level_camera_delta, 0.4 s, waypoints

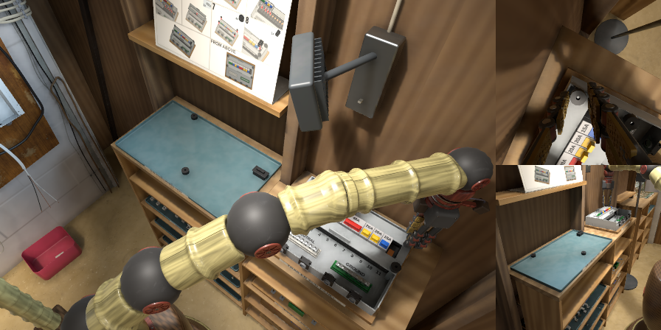R 409 814 403, 0 100 0, -15 0 -99, 29. Base. Camera 919, -1 79 61, 100 1 0

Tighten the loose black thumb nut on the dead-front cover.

R500499499500514499484 B500500500
